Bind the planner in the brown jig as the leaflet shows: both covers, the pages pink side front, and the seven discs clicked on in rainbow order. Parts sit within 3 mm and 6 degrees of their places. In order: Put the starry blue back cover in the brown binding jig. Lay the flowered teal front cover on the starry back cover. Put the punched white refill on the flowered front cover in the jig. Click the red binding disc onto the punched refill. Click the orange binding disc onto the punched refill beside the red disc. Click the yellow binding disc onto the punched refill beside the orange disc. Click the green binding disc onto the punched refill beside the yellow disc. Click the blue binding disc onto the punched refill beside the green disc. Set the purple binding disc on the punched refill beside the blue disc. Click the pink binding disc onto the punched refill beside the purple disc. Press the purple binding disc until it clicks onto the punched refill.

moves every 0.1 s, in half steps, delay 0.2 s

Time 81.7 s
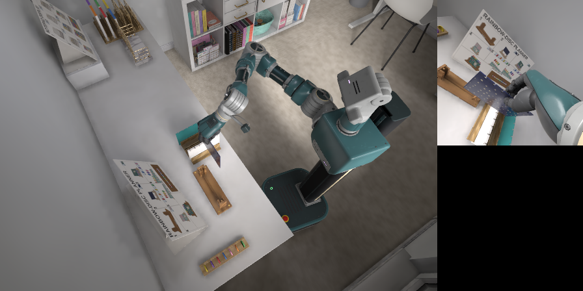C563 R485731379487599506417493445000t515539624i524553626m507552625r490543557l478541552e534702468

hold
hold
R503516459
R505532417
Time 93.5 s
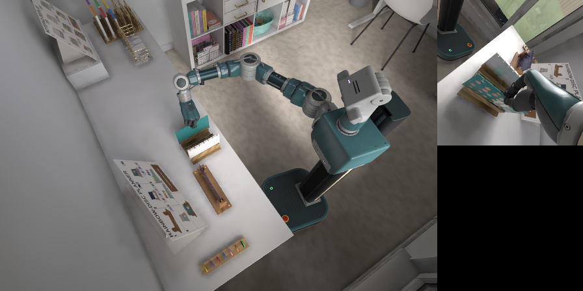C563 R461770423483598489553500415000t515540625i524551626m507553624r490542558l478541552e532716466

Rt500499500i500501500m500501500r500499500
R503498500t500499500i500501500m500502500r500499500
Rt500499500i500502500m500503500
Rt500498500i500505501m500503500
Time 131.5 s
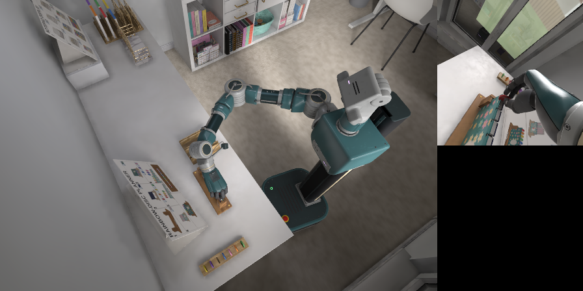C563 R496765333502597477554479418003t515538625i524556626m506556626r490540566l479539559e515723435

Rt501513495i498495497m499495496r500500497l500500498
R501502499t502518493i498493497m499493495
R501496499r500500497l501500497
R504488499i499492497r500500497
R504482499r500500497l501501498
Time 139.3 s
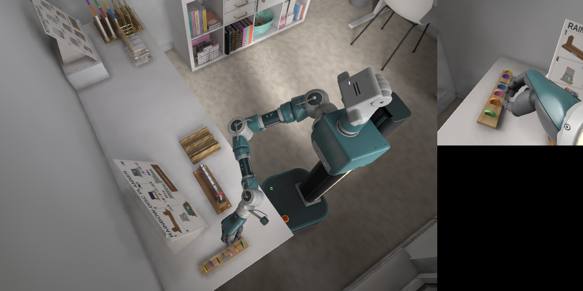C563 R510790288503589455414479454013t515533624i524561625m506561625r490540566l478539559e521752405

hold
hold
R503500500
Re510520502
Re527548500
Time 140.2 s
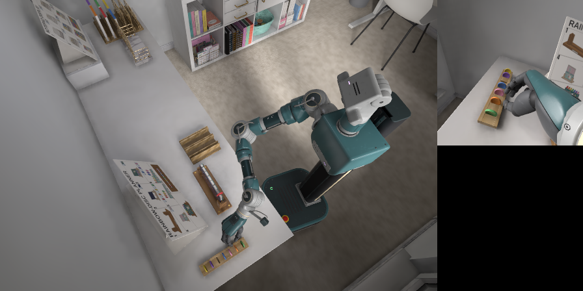C563 R510790287502589455413479455013t515533624i524561625m506561625r490540566l478539559e526761404

R503500497e560558480
R503500497e563554477
Re550540481
hold
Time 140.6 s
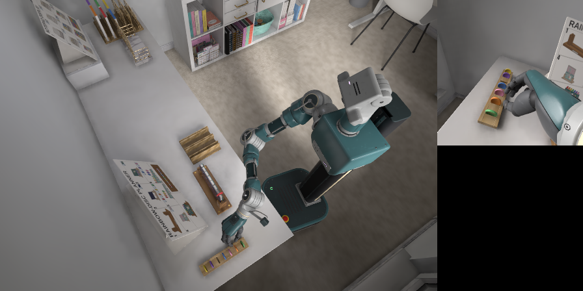C563 R510790287502589455413479455013t515533624i524561625m506561625r490540566l478539559e538774401

hold
hold
R512506486
R521514475
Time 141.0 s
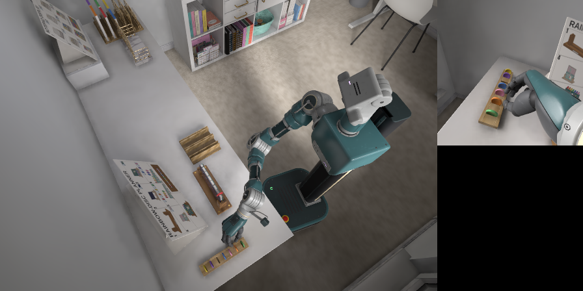C563 R510790287502589455413479455013t515533624i524561625m506561625r490540566l478539559e545780398

R518524478
R509528492t500501501i500497500m500497500
R503520500t500503501i500495500m500495500
R500510500t500504500i500495500m500495500
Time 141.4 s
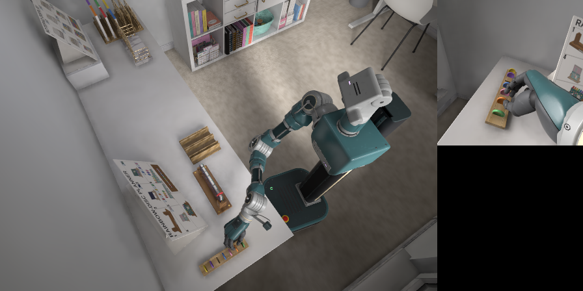C563 R513793284502589455413479455013t515533624i524561625m506561625r490540566l478539559e547781396

Rt500506500i500494500m500495500
Rt500506500i500494500m500495500
Rt500501500i499497500m500499500
R503500500t501507497i498497498m500498498r500500499l501500499
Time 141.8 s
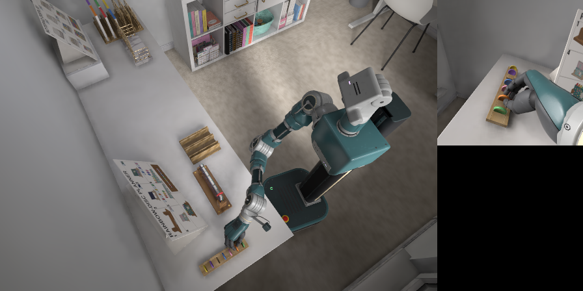C563 R513797284502589455413479455004t515537625i524555626m506555625r490540566l478539559e548781396

Rt501514494i498494496m500495496r500500497l501500497
Rt502518493i498492496m500493496
R503488500t502516494r500500497l501501497
R503468500m499493497r500500497
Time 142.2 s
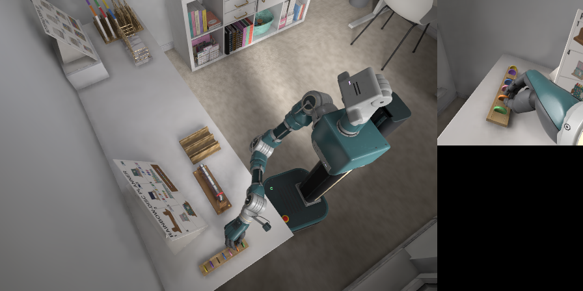C563 R513797284502589455413479455001t515538624i524554625m506554625r490540565l479539558e548781396

R501454504501496501500l501501498
R498452513501488504500r500500497l500500498
R490456525502478509500
R486458538502470511500r500501497l500500498
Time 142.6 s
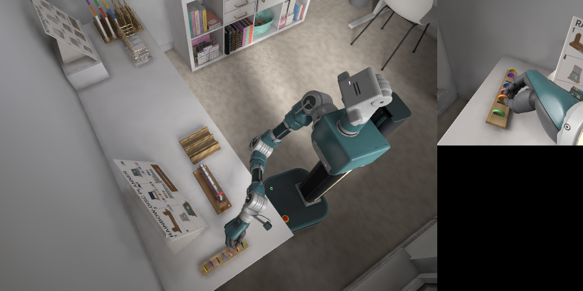C563 R513791284502589455414479454000t515539624i524554625m506553625r490540561l479540555e546780396

R484458545504464513500
R484458547504462513500
R484460545504462513500r500501498l500501499
R485460543505462512500
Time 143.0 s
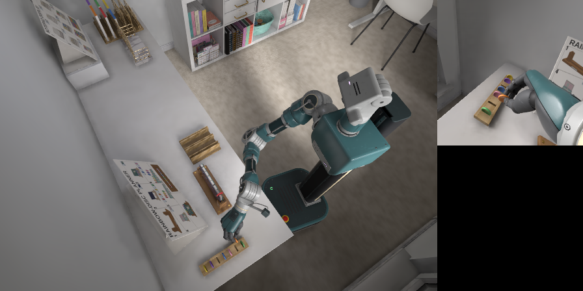C563 R510782292504590457427473437000t515539624i524554625m506553625r490541558l479540552e537774405

R485460543505462512500
R485460543504462513500r500501499l500501499
R484456550505458514500
R479448560505452517500
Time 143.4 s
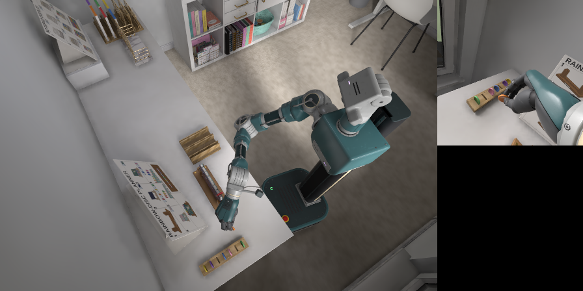C563 R506773302507592461450469419000t515539624i524554625m506553625r490542557l478541551e528764417

R478446564506448519500
R479448563506448519500
R481452556506450516500
R482460552505454514500
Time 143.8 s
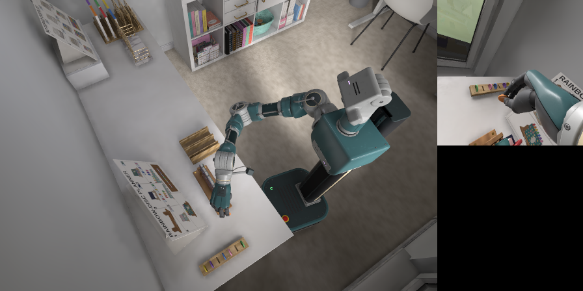C563 R502763314506594467484468407000t515539624i524554625m506553625r490542556l478542551e522752427

R485468546505458514500
R487474542505464512500
R489482535504470510500
R490492531502474509500
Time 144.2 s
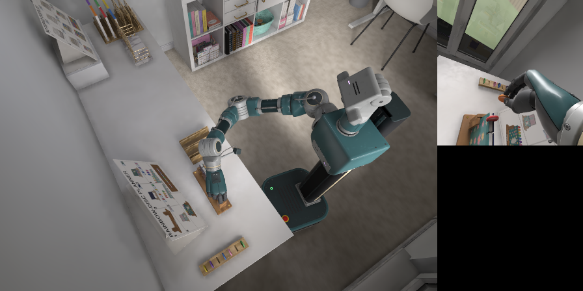C563 R497754326505596471520471407000t515539624i524554625m506553625r490542556l478542551e520744430

R492502527504476507500
R493510525504478507500
R493520522504480507500
R493530522504482507500
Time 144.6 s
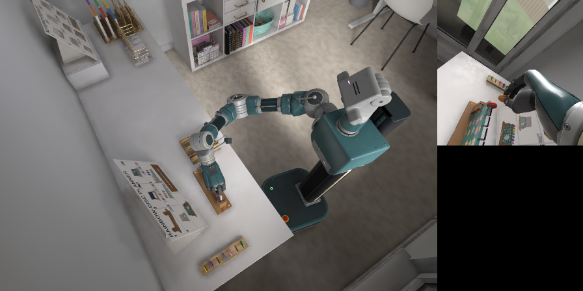C563 R495752333504596474539474412000t515539624i524554625m506553625r490542556l478542551e518742430

R495534515503486506500
R501534507
R503526500
R503514500t501516494r499501500
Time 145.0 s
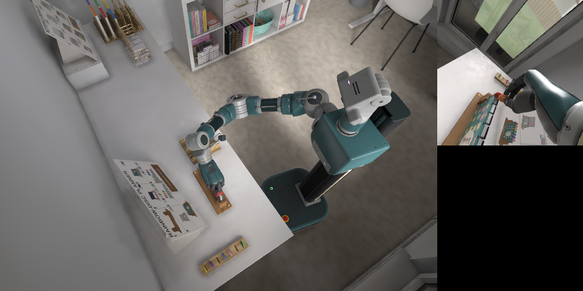C563 R493758338502597476554479418000t515539624i524554625m506553625r490542556l478542551e519743430

R501504499
hold
hold
hold
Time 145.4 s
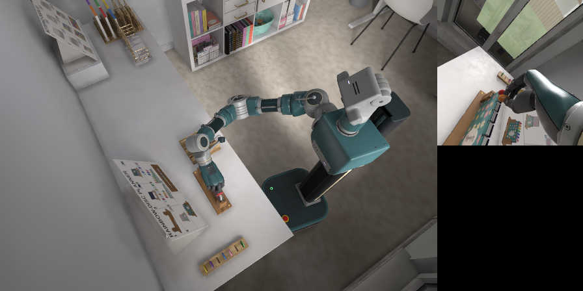C563 R493762339502597477554479418000t515539624i524554625m506553625r490543556l478542551e520744430

R504502502494506511500
R507506502486512521500
R510506505483516523500
R508506503484514521500
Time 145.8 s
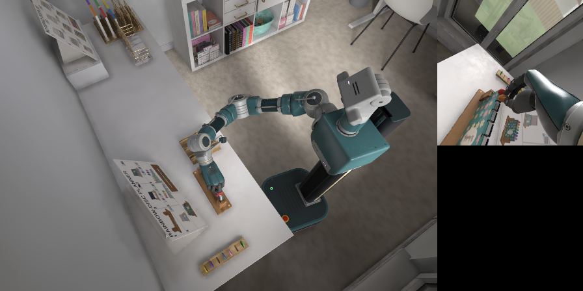C563 R493762339496596474553480417000t515539624i524554625m506553625r489543556l478542551e520745432

R506510500491508514500e516508532
R503512500
R501508499
R501506499499500499500
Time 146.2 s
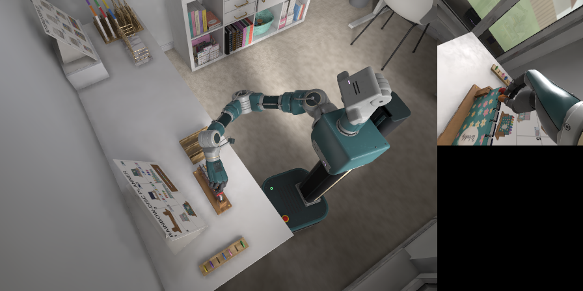C563 R493764339482593467548478415000t515539624i524554625m506553625r489543556l478542551e525749441

hold
R503500500
hold
hold
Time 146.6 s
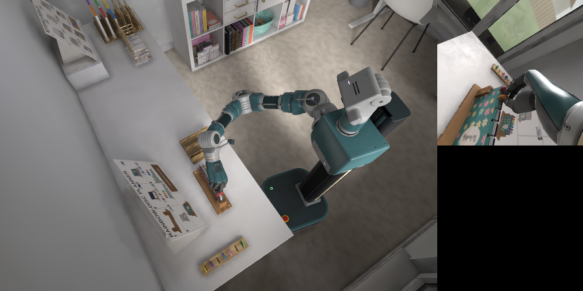C563 R493765339482592466548478415000t515539624i524554625m506553625r489543556l478542551e525749441

R503506500500500503500t502519492i498492497m499492496
R503510500t502522490i498490496m499491495
R503514500499500501500
R504516502i498489496
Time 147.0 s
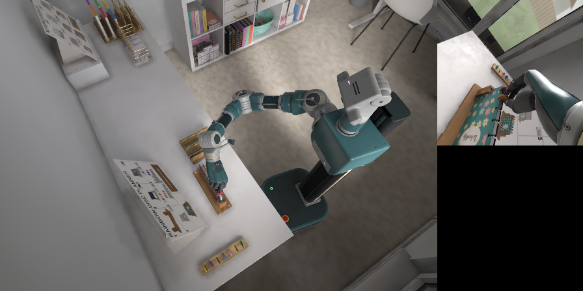C563 R493766339481592466548478415000t515540624i523554625m506554625r489543556l478542551e526749442

R503520503
R501522501
Rt503519492m500488495
hold
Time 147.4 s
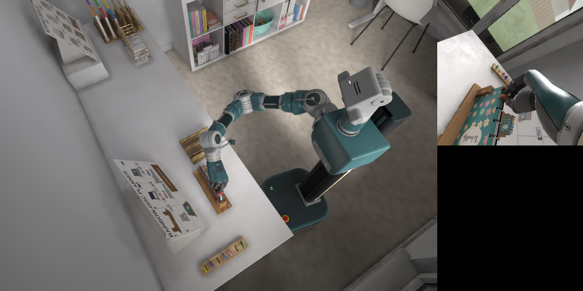C563 R493766339481591464548477416000t514541623i525554626m505555624r489543556l478542551e527750442

hold
R501508499t504520492i496488495m500488495
R500498500501502499500
R498498504492506494500
R500500508483508491500
R501502507488506492500
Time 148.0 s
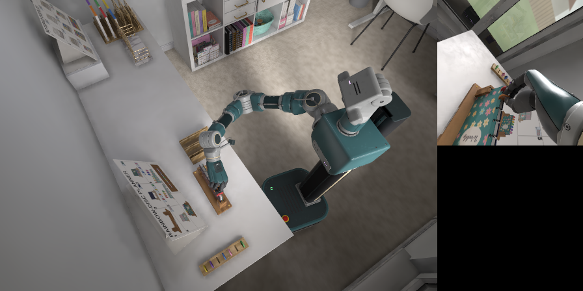C563 R493766339481591464548477415000t514541623i524554626m506555625r489543556l478542551e526750442

R501506504
R501512501
R503516503
R503520503
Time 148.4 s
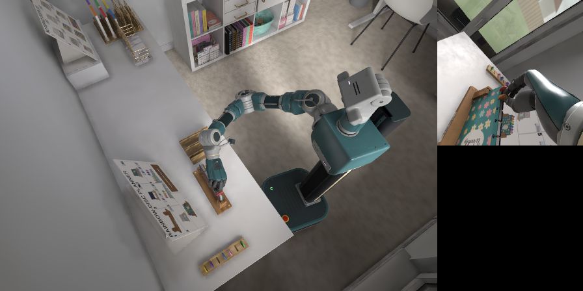C563 R493766340483589457543468416000t514542623i524555626m506555625r489543556l478542551e529753445

R501522504
hold
hold
R501508499
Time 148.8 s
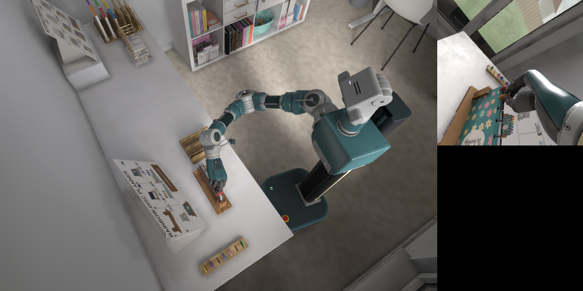C563 R493766340483588456543467416000t514543623i524555626m506557626r489543556l478542551e530753445

R501498499t504516493i498488495m499487494
R501492499
R503488497t502515494i497489496m499489496
R504488499t502515494i496490496m500491496
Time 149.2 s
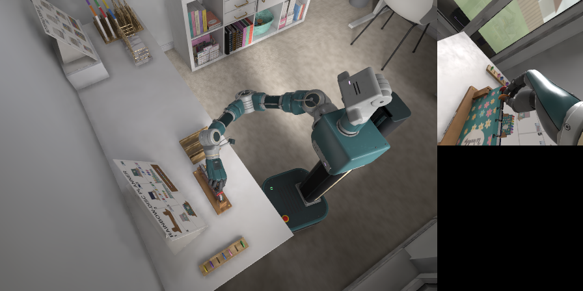C563 R493766340484589457543468416000t515542623i525555626m506556625r489543556l478542551e529753445

R504490499t501512495i497492497m500493497
Rt501510496i498493497m500495498
hold
Rt501513495
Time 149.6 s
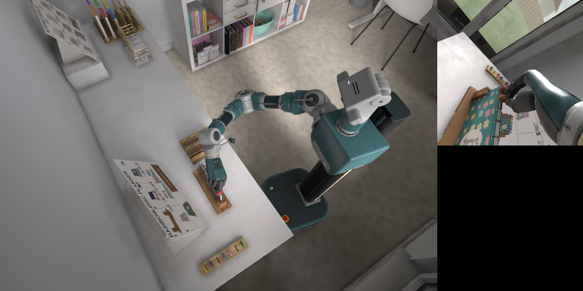C563 R492764340484589458543468416000t514541624i524554626m506555625r489543556l478542551e529752445

Rt502515494m500494497
R503498500t502516494i499492497m500493497
R503504500t501513495i499493498m500494498
R504508499t500508497i499496498m500497498
R504510499t500502499i499498499m500499499
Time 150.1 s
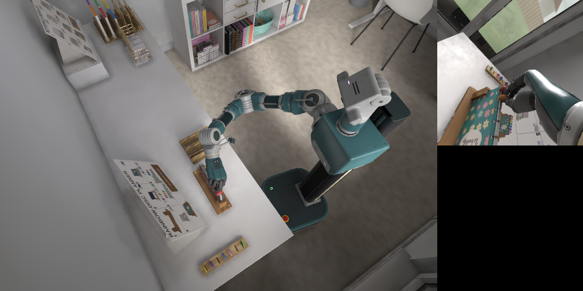C563 R492764340484589458543468416000t515541624i524554626m507555625r489543556l478542551e529752445

Rt500499500i499500500m499500500
R501502499t500499500i499501500m500501500
Rt500498500i500501500m500501500
Rt500497500i500502500m500502500
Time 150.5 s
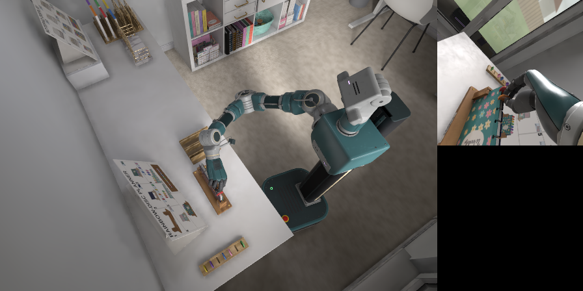C563 R493766340484589458543468416002t514540624i524556626m507557626r489543556l478542551e529753445

Ri500502500m500502500
R501496499t500499500
R503478497500502500500
R505460490499506496500t500498500i500503499m500502499r500499502l500499501
R507466469498520489500t500497501r501497503l500498504
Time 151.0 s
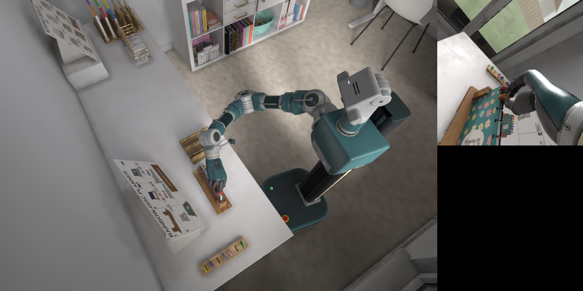C563 R493766340484589458543468416007t514537624i524558626m507559626r489543556l478542551e529753445

R506484448497532481500t501497501i500502500m500501500r500498506l501497504
R508498435495538477500r500499505l501499505
R507500431495542474500r500499504
R509502430495544474500r500499503l501500503
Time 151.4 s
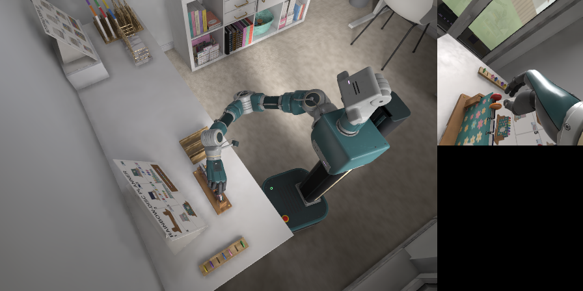C563 R493760334486590459528464411012t514534624i524561625m507561625r490540560l478540554e527751442

R509502430495544474500r500500502l500500502
R507502425494548473500r500500502l500500502
R508504420494550473500r500501502
R505506417494550473500
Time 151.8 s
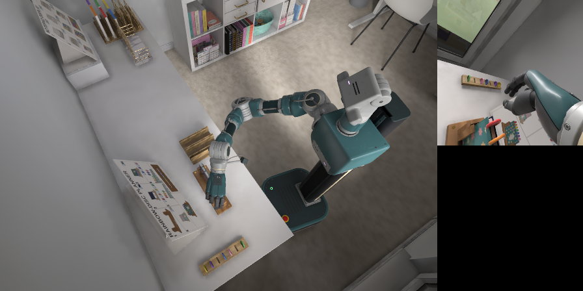C563 R495760319491591460492459409013t515533625i523561626m507561625r490540564l479539558e525754433

R501510418494550473500
R496516422495546474500
R492520429497542476500
R486524434497536479500
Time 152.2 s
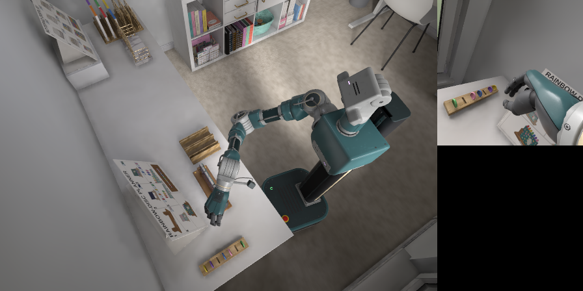C563 R495762302496591458452462421013t515533625i523561626m507561625r490540566l478539559e525760415

R481528438496530484500
R478534444496526487500
R471538448498522489500
R461546449499518490500
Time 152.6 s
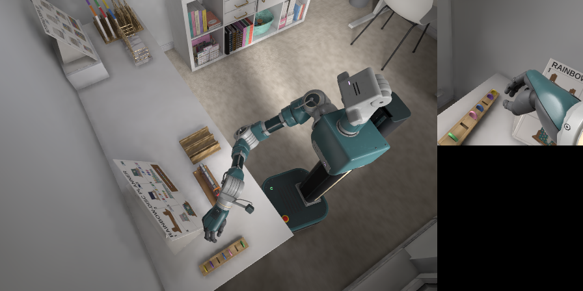C563 R492767287500590457428470438013t515533625i523561626m507561625r490540566l478539559e529763398

R453554446500516492500e507482442
R451560447499514493500e495466450
R455560451497514494500e488454457
R467556470499510496500e489462470
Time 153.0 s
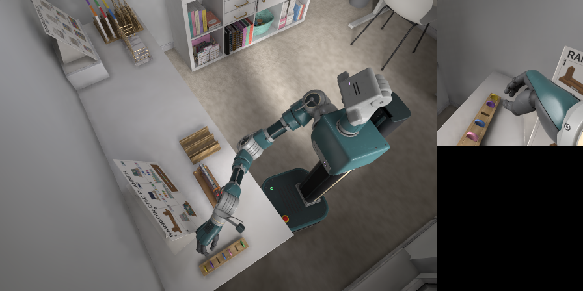C563 R484777276502589455417477449013t515533625i523561626m507561625r490540566l478539559e531762385

R482548487e495478483
R493530498500502500500e495488494
R500510500e493490498
Re493490501
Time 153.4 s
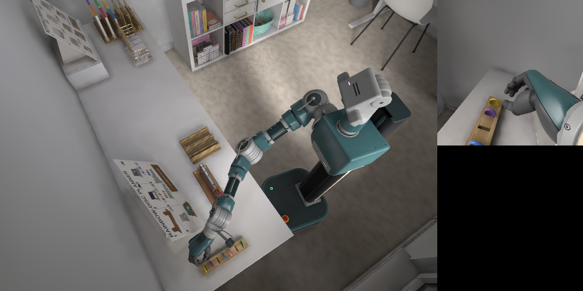C563 R477789268503589455413480455013t515533625i523561626m507561625r490540566l478539559e529755379

hold
hold
hold
R515506484e501488486
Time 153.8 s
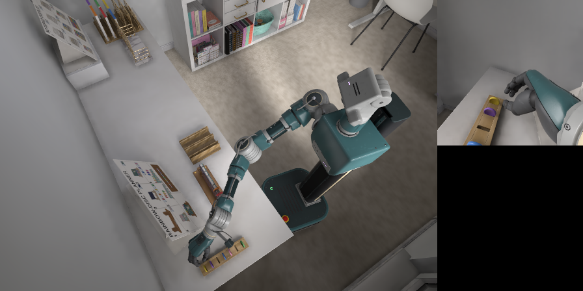C563 R477790268502589454413479455013t515533625i523561626m507561625r490540566l478539559e528753379

R527514470e502482476
R522522474e502484479
R512528489t500503500i500497500m500497500e500490489
R503520500t500506500i500494500m500495500e497492494
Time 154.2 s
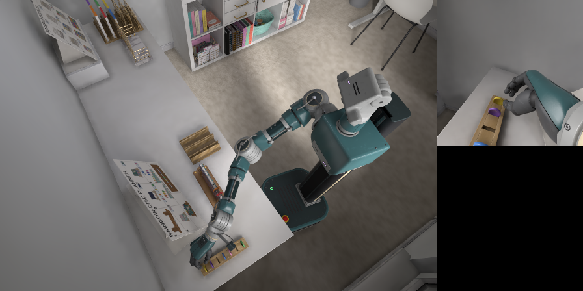C563 R479792265502589454413479455013t515533625i523561626m507561625r490540566l478539559e528751377

R501510501i500494500m500495500e497490497
R501504501t500505500i500494500m500494500
Rt500502500i500497500m500494500
Rt500504499i499497499m500498499
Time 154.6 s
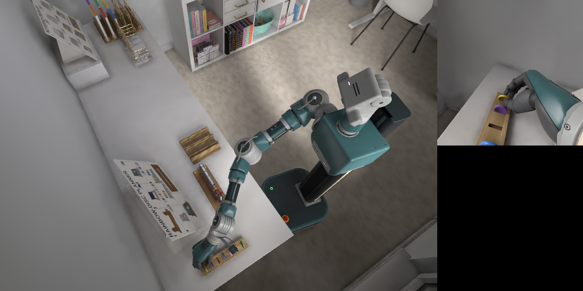C563 R480796264502589454413479455004t515538625i524556626m507557626r490540566l478539559e528749375

Rt501512495i499495497m499497497r500500498l501500498
R503496500t502518493i498492497m499495496r500500497
R504470502501498501500t502518493i498491496m499493496r500500497l501500497e488482505
R508440509500496503500i498490496r500500497e475470520
